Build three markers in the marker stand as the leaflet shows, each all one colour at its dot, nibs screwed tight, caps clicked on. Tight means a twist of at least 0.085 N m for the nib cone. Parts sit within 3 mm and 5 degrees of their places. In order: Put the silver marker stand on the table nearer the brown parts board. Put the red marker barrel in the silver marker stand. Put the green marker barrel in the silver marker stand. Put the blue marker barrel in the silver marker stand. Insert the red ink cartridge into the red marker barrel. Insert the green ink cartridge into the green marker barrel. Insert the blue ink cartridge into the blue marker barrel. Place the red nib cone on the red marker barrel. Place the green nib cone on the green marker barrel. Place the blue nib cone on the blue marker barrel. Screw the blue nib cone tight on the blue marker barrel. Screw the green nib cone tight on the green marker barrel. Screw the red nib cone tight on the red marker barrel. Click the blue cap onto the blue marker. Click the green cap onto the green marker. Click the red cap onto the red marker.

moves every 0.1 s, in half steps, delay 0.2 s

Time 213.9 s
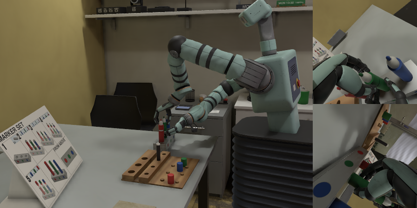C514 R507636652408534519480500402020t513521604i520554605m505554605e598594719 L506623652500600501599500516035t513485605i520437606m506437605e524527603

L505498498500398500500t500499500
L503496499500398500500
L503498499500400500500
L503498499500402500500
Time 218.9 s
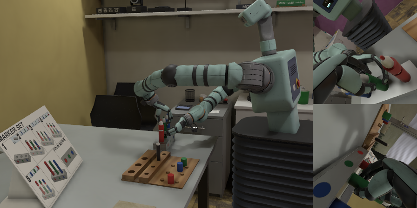C514 R507636652408534519480500402020t513521604i520554605m506554606e598595719 L507624653501600501402501518018t513478605i520448605m505446605e519554603

L503496499498602504500
L504496497496602503500
L502496496496602503500
L500496496499602502500
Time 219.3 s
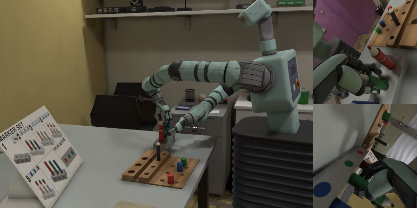C514 R507636652408534519480500402020t513521604i520554605m506554605e598595719 L507624653500600501442499582018t513478605i520448605m505446605e526550615

L502496496499602502500
L501496498499602502500
L501496498499600502500
L499498497501600503500
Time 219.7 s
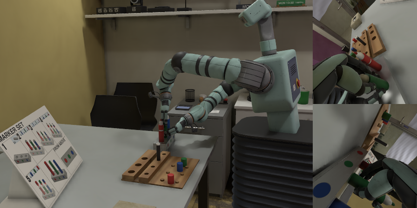C514 R508636652408534519480500402020t513521604i520554605m506554605e598595719 L507624653500600500517500599018t514478605i520448605m505446605e528540615

L499496497501600503500
L501496498500602500500
L501496498500600500500t497484496m500506498
L502496496500566500500
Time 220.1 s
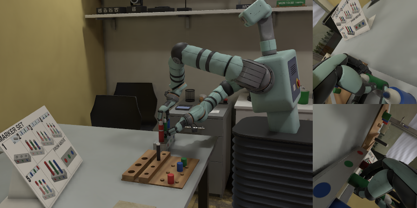C514 R507636652408534519480500402020t513522604i520555605m506554606e598595719 L506624653500600500581500559018t516478605i520448606m505447605e526530609

L502496496500526500500
Lt495486496i499508498m500505498
Lt495484495
Lt494484495
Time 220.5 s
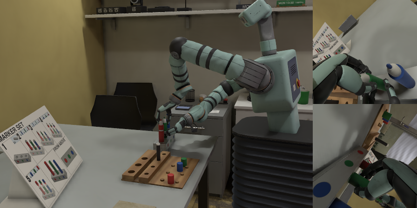C514 R507636652408534519480500402019t514523604i520555605m506554606e598595718 L506624652500600499597500523018t516478605i520448606m505447605e525527605

hold
Lm500506498
L499498497
hold
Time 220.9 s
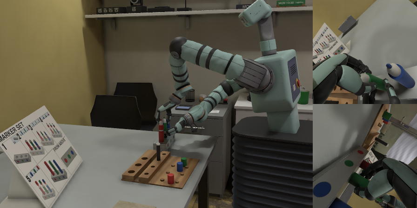C514 R507636652408534519480500402019t514523604i520555605m506554606e598594718 L506624652500600500597500523018t515478605i521448606m505447605e525527605

hold
L499498497500544500500
Rt501516495i499489496m499490495 L498498499500588500500t495480493i498510496m500508496
Rt501517494m499489494 L499498497500600500500
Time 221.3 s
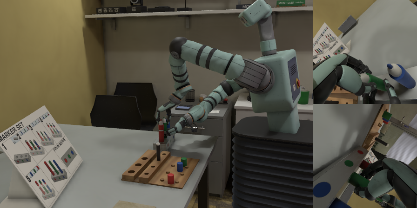C514 R507636652408534519480500402019t513523604i520555606m506554606e598594718 L506624652500600500598500518018t515478605i521448606m505447605e524526603

Ri498488496m499488494 L502498496502594501500t495479492
Rt501517495 L502496496502560501500i498510497m501506498
L501496498500522500500
hold
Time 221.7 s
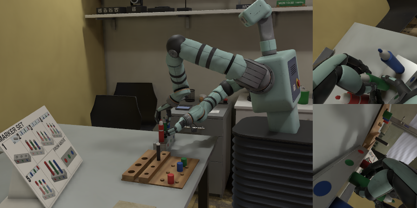C514 R506636653408534519479500402017t513525603i519555605m505553606e597594718 L506624652500600500588500452017t516478605i521448605m504449604e521525590

hold
Rt501512497i500491498m500492497 Lt496484495i499508497m500505498
R512496495t500504499i500497499m500497499 L501494498t498495499i500503499m500502499
Rt500499500i500501500m500501500 Lt500501500i500499500m500499500
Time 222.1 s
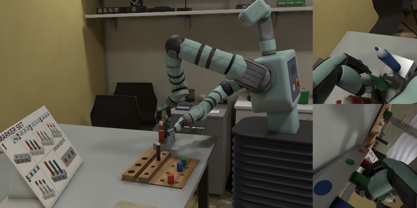C514 R506636653408534520479500402017t513525603i519555605m505553606e597594718 L506624652500600500586500448018t516478604i520448606m505448605e521525590

R515494494t500499500 L502492501t499501500i500498500m500498500
R529490493t500498500i500502500m500502499 L502480501500494500500t499501499i500497500m500497500
R544486490t501499500i500502500m500502499 L503464499500484500500t499501500i500497500m500497500
R548484483t500496500i500506500m500506499 L503450499500476500500t499504500i499493500m500493500
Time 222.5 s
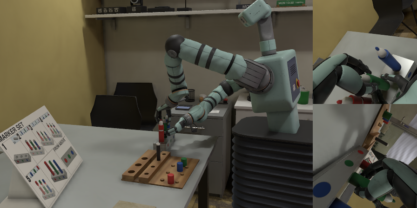C514 R508635652408534519480500402023t513521604i519557606m505556607e598594719 L506623652500600500586500449022t517481605i521447606m505447605e521523590

R541484475t500490501i500510500m500512500 L503444499500472500500t498507500i499489500m500490500
R518490459m500510500e485504482 L503446499500474500500t497504500i499491500
R492496443t500493500i501505500e467506459 L502452501500472500500i500495500
R484498441e468508455 L500472500500446500500
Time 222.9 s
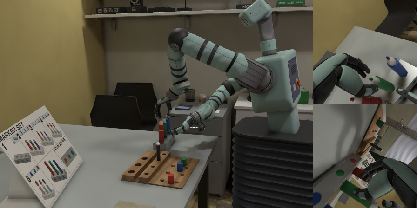C514 R517633647408534519480500402035t513516604i519564606m505564606e599595719 L506612652500600500594500465034t515486605i520438606m505439605e525515590

R488496450e474506461 L501490498500416500500
R495496472 L502496501499404502500
L504496502497404501500
L504498500498404499500
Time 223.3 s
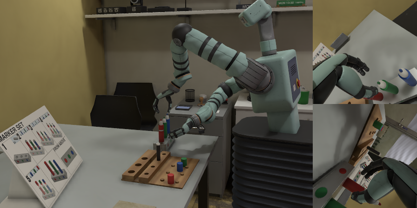C514 R514633636408534519480500402043t513511604i520567606m505568606e594597711 L506607652500600501599500514038t513487604i520435606m505436605e529515601

L503498499500402500500
L501498498499402502500
L503500499499404502500
L503498499500406500500
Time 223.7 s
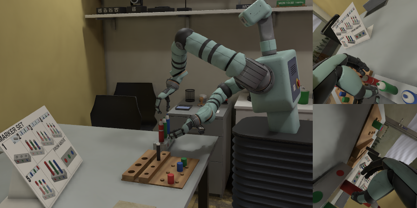C514 R514633636408534519480500402043t513511604i520567606m505568606e593597711 L506607652500600500562500578038t513487604i520435606m505436605e532522612

L503498499500406500500
L501498498500404500500
L500498496500410500500
L496498477500436500500
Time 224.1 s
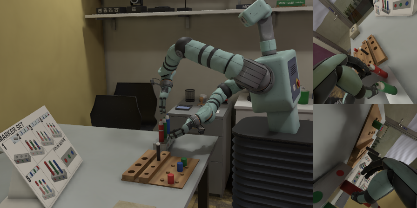C514 R514633636408534519480500402043t513511604i520567606m505568606e594597711 L506607653500600500492500600038t513487604i520435606m505436605e531532616

L492498457500462500500
L489498449500472500500
L489498449500472500500
L490496456500476500500
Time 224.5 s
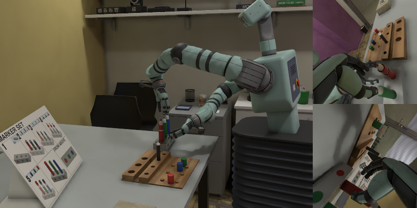C514 R514633636408534519480500402043t513511604i520567606m505568606e594596711 L504607647500600500449500586038t513487604i520435606m505436605e525533609

L493496467500484500500
L498498483500492500500
hold
hold
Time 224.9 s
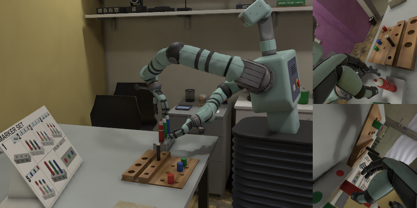C514 R514633636408534519480500402043t513511604i520567606m505568606e594597711 L502607638500600500436500577038t513487604i520435606m505436605e522532601

hold
hold
L505496498
hold
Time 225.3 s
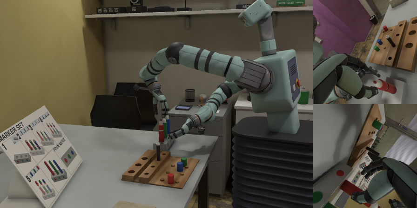C514 R514633636408534519480500402043t513511604i520567606m505568606e594597711 L502608638500600500436500577038t513487604i520435606m505436605e522532602

hold
hold
R487502502 L503498499500458500500
R474506506 L503498499500416500500
R469506506 L502498496500404500500
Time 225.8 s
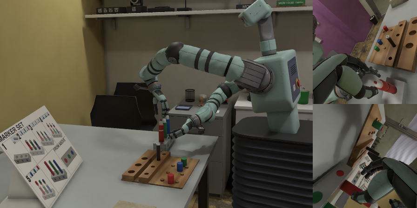C514 R514633636408534519480500402043t513511604i520567606m505568606e593597711 L502607638500600500432500574038t513487604i520435606m505436605e521533600

R468506505 L502498496500402500500
R469504506 L502496496503402499500e481506426
R476504507 L504496497503402499500
R488500505 L503496499501402498500
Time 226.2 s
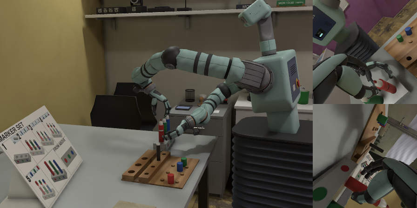C514 R506635637408534519480500402043t513511604i520567606m505568606e591596708 L502608638499600499400499510038t513487604i520435606m505436605e516536585

L503496499501402498500
L503494499502402501500
Re498498499 L503494499502402501500e512472432
L504494500503402499500
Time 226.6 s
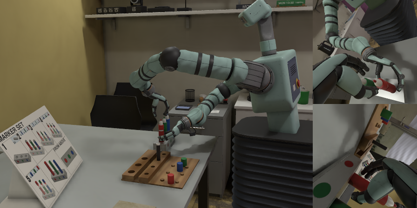C514 R503636638408534519480500402043t513511604i520567606m505568606e591596707 L502608638499600499421499439038t513487604i520435606m505436605e516533567

L504498502503408499500
L505516503503442499500
L505534503502480501500
L503542504
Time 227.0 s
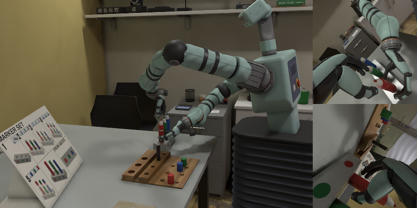C514 R503636638408534519480500402043t513511604i520567606m505568606e591596708 L502608638500600499477499403038t513487604i520435606m505436605e519526559

L502542501
L504540500
R503496499 L504534500
L504518500
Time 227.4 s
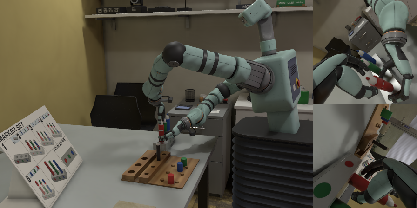C514 R503636638408535519480500402043t513511604i520567606m505568606e590596707 L502617639500600500481500402038t513487604i520435606m505436605e517530561

L504504500
hold
hold
hold
